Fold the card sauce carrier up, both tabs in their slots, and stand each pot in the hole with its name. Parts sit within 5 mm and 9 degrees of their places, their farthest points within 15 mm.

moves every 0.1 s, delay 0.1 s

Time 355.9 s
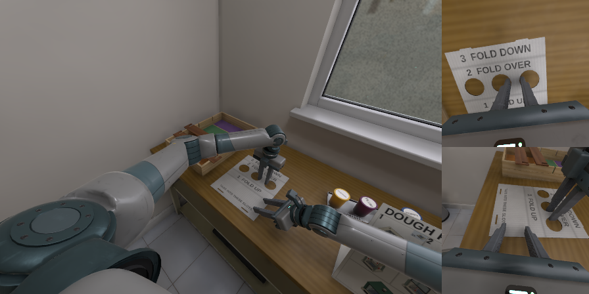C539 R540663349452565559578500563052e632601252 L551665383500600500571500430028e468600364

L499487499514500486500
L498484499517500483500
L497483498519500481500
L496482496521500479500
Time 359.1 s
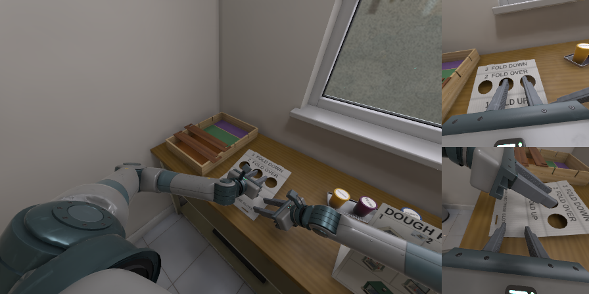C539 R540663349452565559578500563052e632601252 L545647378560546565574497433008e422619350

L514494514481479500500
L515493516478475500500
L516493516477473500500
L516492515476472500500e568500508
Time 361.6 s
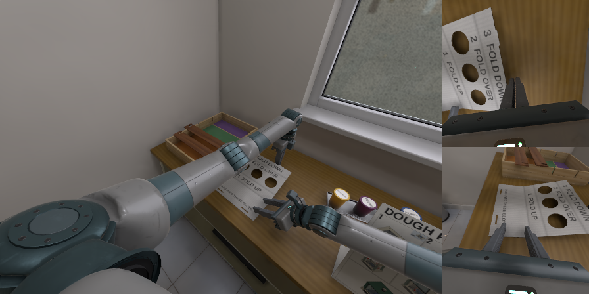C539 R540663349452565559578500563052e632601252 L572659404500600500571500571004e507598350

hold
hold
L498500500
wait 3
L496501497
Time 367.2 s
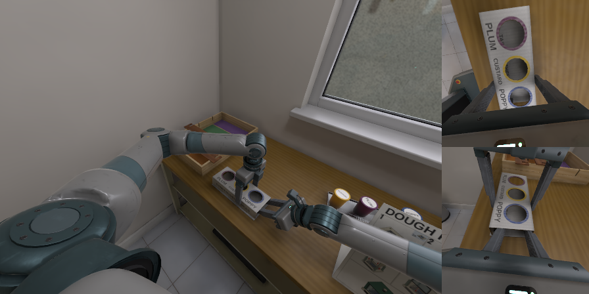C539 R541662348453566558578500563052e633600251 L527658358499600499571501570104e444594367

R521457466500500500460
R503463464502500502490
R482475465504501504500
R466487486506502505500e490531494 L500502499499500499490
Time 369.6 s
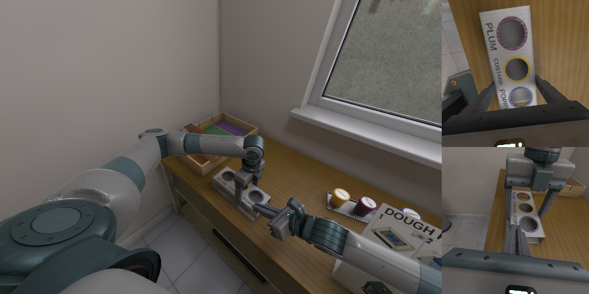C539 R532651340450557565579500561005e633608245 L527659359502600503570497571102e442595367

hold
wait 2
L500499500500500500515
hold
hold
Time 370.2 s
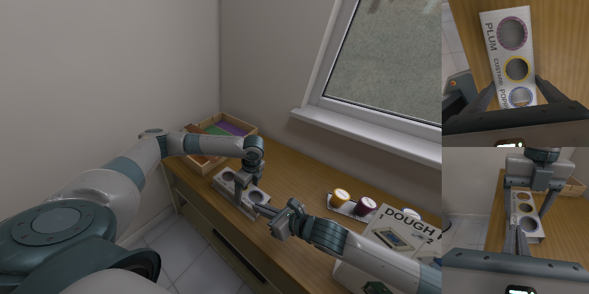C539 R532651340450557565579500561005e633608245 L527659359502600503570496571117e442595367

R502508499
hold
R503501497 L500494499498500501500
R504490496498501499540 L501485499497500502500
R510475494497501498540 L501469500
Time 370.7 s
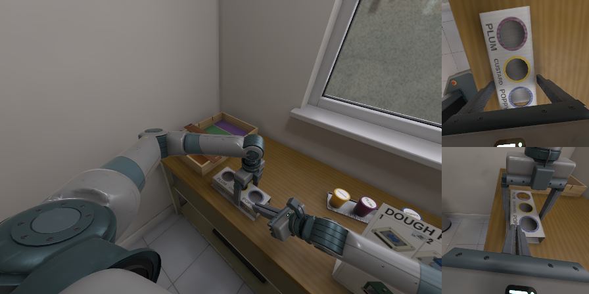C539 R532651340451558565580500561009e633608244 L527658359501600502570498571117e442594367

R516457493496500497540e518457508 L501453499
R530457496492500493533e523435513 L494446506
R545470500487500490500e523422514 L485447518
R557484505483500487500 L474458533
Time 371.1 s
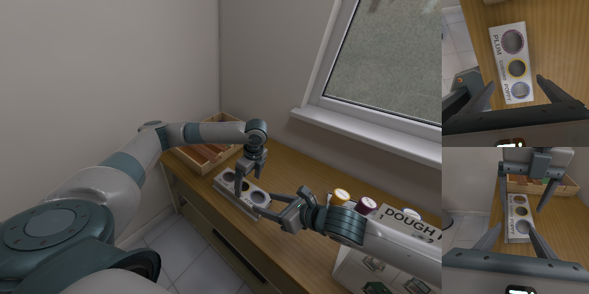C539 R539639338454564562580500560078e637596246 L526643360500600501571499571117e443588369

R562492507481500486500 L467468543
R563494508481500485500 L462477548
R563495507481500485500 L460480550
R564495507481500485500 L460481551
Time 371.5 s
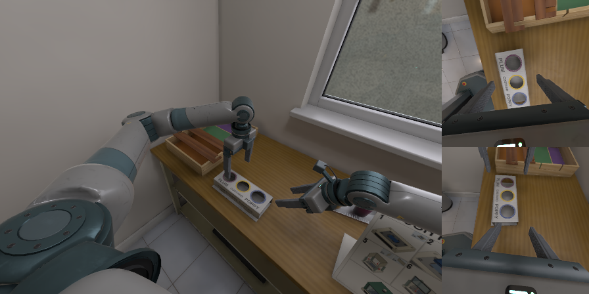C539 R564636341468584543580499560078e643567251 L514631377500600500571500571117e430579369

R566495507481500486500 L461480551
R568497508483500487500 L461480551e478483497
R569499509485500489500 L461480551e483482498
R569503509488500491500 L461480551
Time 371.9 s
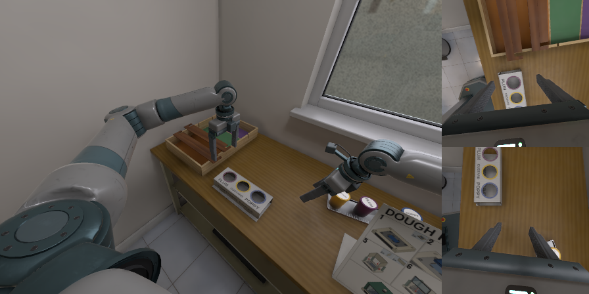C539 R584635344480594526580500560078e641559254 L502626393500600500571500571117e423574368

R569505510491500492500 L461480550
R566507510494500494500 L463481548
R562508510496500496500 L465482545
R551509508 L471484537
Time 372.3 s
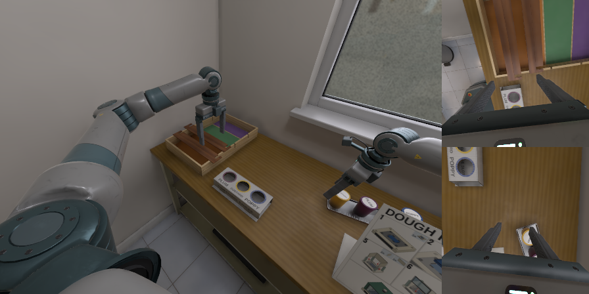C539 R610637348488598515580500561078e640557256 L487618413501600499571500571117e417568367

R538507506 L478488528
R523505504 L486492517
R511502501500501499500
hold
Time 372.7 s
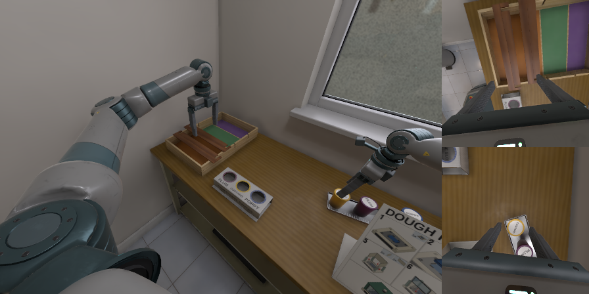C539 R620640350489598514580501561078e639559257 L481616421501600500570500571117e417567367

hold
R500499499
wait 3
L502498497
L502497497
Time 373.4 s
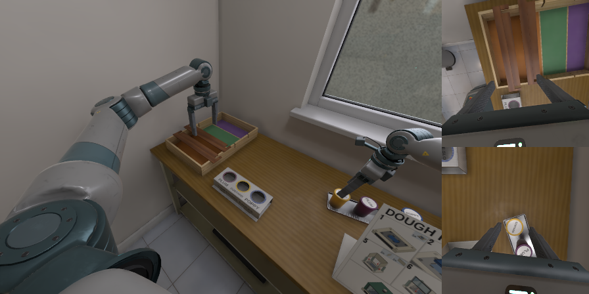C539 R620640350489598514580500560078e639559257 L481615421500600500570500571117e417567367

hold
hold
hold
R500506498
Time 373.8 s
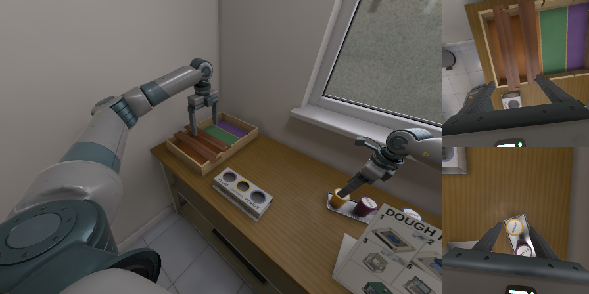C539 R620640350489598514580500560078e639559257 L481615421500600500570500571117e417566367

R500514498
R499523498e496512506
R499525499
R499523499
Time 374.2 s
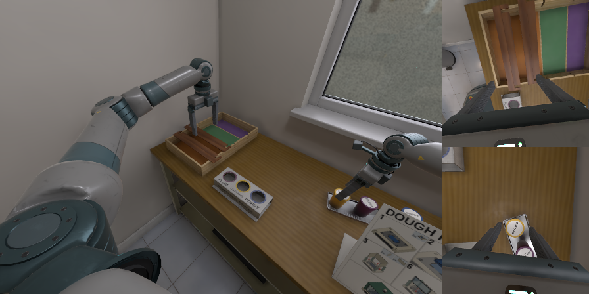C539 R620646350489599514580500560078e638562258 L481615421500600500570500571117e417566367

R500517499
R501510498
hold
hold
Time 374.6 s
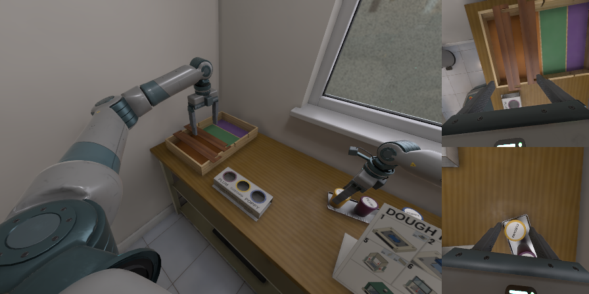C539 R620651350489598514580500560078e638564258 L481614421500600500570500571117e417566367

R500499499500500500473
hold
hold
hold
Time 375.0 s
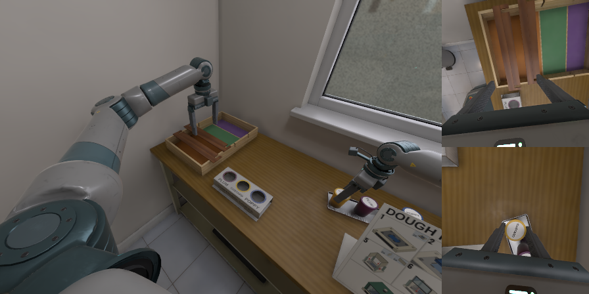C539 R620651350490599514580500560055e638564258 L481614421500600500570500571117e417566367

hold
R500499498501500500494
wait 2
R500499499
hold
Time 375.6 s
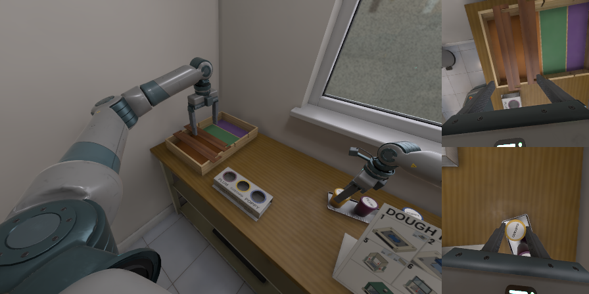C539 R620651350490598514580500560054e638564257 L481614421500600500570500571117e417566367

R500497499
R500487499
R499475499
R492459500
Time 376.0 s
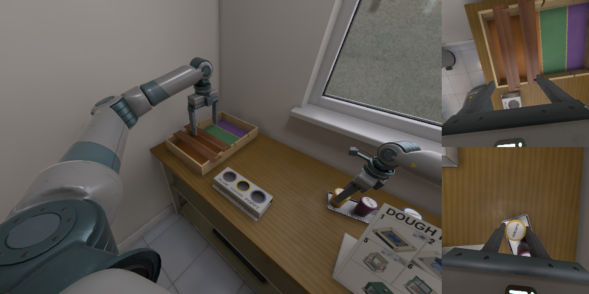C539 R620649350490598514580500560054e639562257 L481615421500600500570500571117e417566367

R482451501
R464458504
R448472507
R436486509
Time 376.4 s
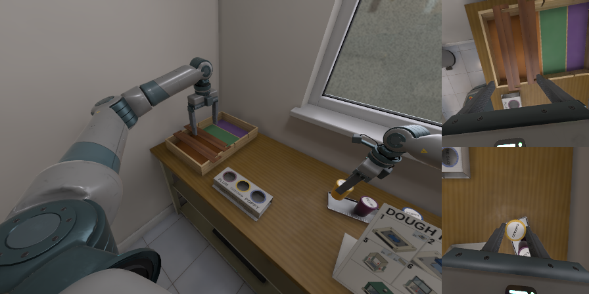C539 R613634351490598515580500560054e637555260 L481614421500600500570500571117e417566367

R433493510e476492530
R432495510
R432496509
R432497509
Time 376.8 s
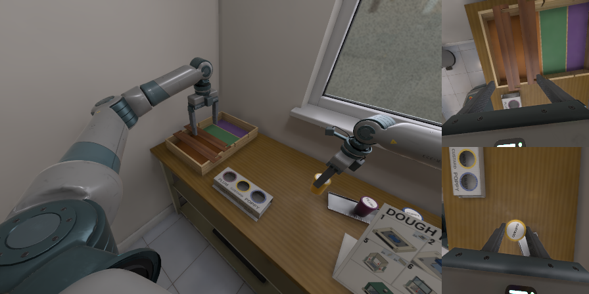C539 R592632355490598514580500560054e631552267 L481615421500600500570500571117e417566367

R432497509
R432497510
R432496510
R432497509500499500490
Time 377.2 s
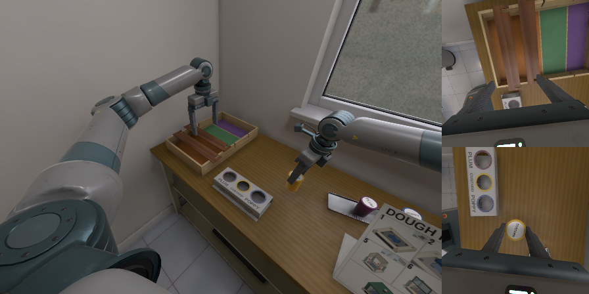C539 R566631359490598514580500560049e617551280 L481615421500600500570500571117e418566367

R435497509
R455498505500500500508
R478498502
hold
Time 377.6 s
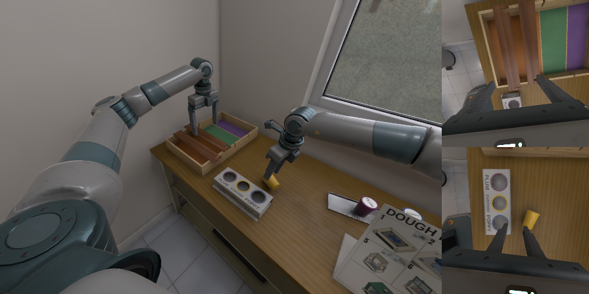C539 R546631362490599514580500560050e607551288 L482615421500600500570500571117e418566367

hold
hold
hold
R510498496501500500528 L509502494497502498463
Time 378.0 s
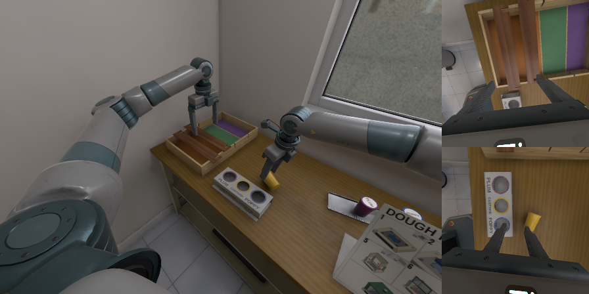C539 R546631362490599514580500560050e606551288 L482615421500600500570500571117e418566367

R523497494 L521506488494504496500
R540495490502500501500 L538511481490506493500
R552494488502500502500 L548514476487507491500
R559493485502500502500 L556516472484509489500
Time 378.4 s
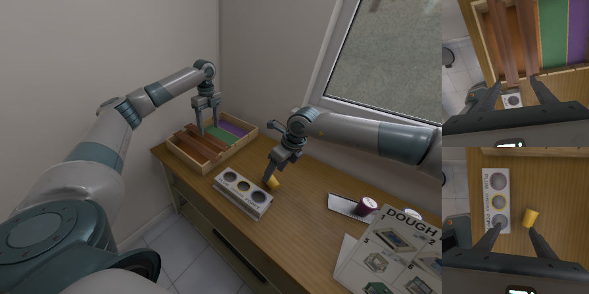C539 R552630361490598515580499560078e612551285 L488617418504600494573501568080e422568368

R563493484502500502500 L558517470483510488500
R564493484502500502500 L559517470483510487500
R565493484502500502500 L558517470483510487500e546518505
R564495484502500502500 L559517469483510487500e550518504
